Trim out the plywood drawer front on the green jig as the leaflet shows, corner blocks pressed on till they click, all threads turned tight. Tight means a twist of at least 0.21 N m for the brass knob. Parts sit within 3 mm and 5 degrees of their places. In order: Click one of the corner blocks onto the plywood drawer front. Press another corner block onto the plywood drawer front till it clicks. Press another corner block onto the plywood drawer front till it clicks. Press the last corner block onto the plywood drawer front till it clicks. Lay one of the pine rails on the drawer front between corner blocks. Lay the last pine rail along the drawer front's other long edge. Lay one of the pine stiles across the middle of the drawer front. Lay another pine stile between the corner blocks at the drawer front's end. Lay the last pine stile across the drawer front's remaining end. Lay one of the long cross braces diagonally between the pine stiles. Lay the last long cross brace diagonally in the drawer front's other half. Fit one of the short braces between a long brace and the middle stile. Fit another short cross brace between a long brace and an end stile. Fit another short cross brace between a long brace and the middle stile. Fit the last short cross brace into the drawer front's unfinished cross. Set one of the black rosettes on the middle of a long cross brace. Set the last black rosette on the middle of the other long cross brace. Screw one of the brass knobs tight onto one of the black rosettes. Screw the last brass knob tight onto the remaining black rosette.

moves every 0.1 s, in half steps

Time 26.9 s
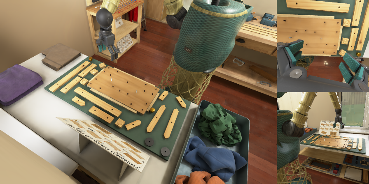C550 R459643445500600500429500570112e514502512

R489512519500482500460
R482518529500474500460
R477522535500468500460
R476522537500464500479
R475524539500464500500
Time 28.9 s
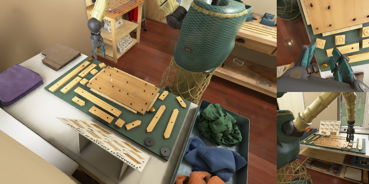C550 R433675486500600500415500448053e481533559

R492538514500488500500
R497522505
hold
hold
hold
hold
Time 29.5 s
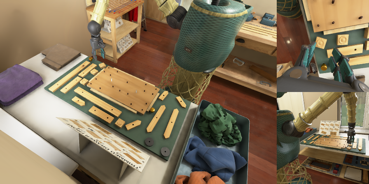C550 R432679487500600500417500445053e478536559

R522526493e493504485
R538552488e485508465
R529562491e480516459
R511560495e477524467
R503552500e477526474
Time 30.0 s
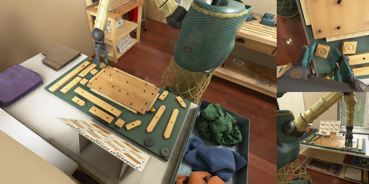C550 R437692486500600500417500445053e474539551

R500542500e482522480
R501526498e489514488
R501514498e495508494
Re498502496
hold
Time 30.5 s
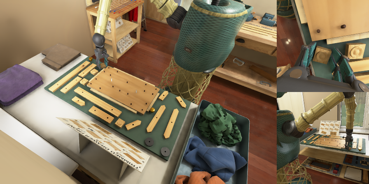C550 R437698486500600500417500445053e471543547

hold
R503498500502500501460
R503498500502500501460
R503500500500500500460
R500500500500500500490
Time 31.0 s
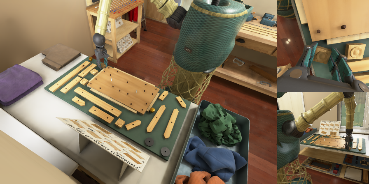C550 R437698486500600500417500445044e471543547

R500488500500500500490
R500466500500500500490e512488525
R507444497500496500500
R516426492500488500500
R525432486500480500500
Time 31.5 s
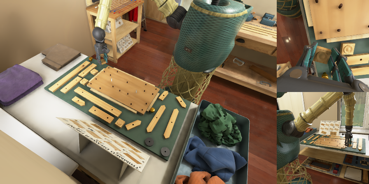C550 R439686485499600500420500440044e476537553

R534452480500470500500
R541476477500466500500
R542494476501466498500e500500500
R539506476501468498500e493508495
R535516478500470500500e491510489
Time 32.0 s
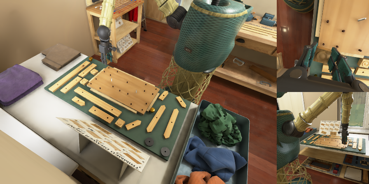C550 R449682478500600501442500418044e478535554

R528524485500476500500
R519532491500486500500
R509528494498494499500
hold
hold
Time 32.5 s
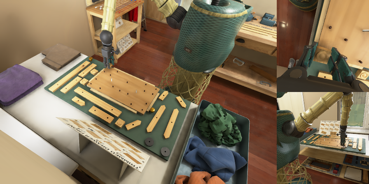C550 R453688477500600500450500413044e475538550

hold
hold
hold
R501510498
R501520498
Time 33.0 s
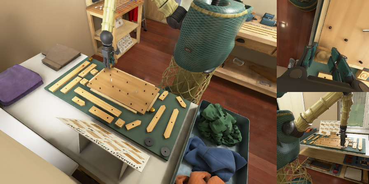C550 R453689476500600500450500413044e475538549

R501522498
R501520498
R501518498
R501520498
R500518500
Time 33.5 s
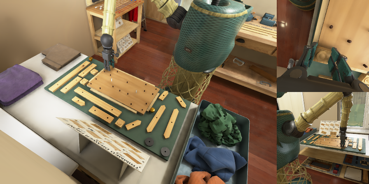C550 R453694476499600500450500413044e473540545

R503522500500498500500
R502524501
hold
R500518500
hold
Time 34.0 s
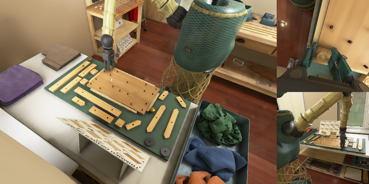C550 R453695476499600501450500413044e473540544

R500516500
R500506500e495510511
R500496500
R500494500
hold
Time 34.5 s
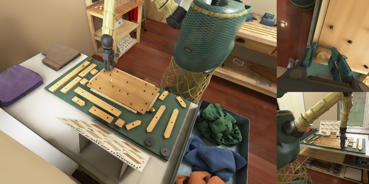C550 R453695476499600501450500413044e473540545

hold
R503494500498500499510
R503494500498500499509
hold
hold
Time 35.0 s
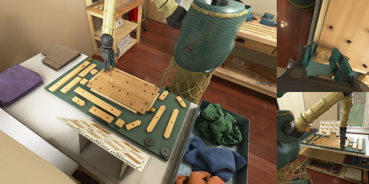C550 R453694476500600500450500413053e473540546

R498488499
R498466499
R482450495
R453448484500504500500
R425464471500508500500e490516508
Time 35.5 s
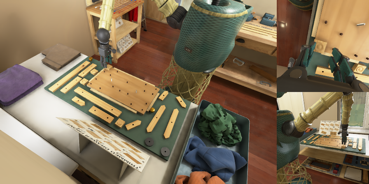C550 R446683474500600499449499414053e475538551

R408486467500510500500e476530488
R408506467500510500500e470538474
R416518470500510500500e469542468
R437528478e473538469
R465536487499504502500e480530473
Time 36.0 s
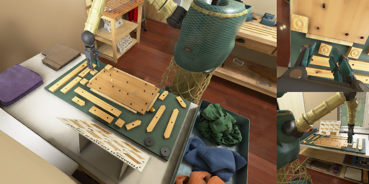C550 R424687467501600500442501419053e468548545

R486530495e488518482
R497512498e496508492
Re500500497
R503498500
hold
